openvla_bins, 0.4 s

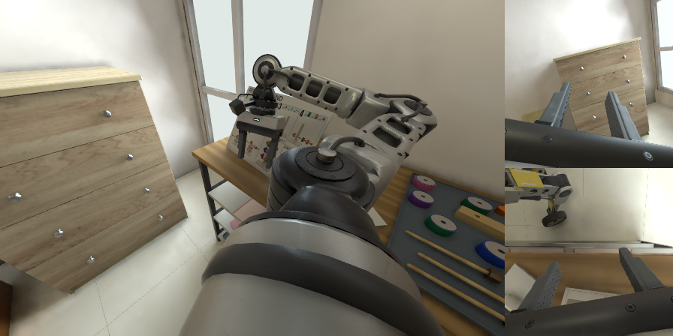R 6 -25 461, -14 90 41, -86 -32 41, 78. L -397 273 -62, -51 -62 59, 73 5 68, 46. Base. Head -71 37. Camera 423, 0 -80 -60

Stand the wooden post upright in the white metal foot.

129 128 128 128 128 128 180 128 128 128 128 128 128 106 110 128 118 128 128
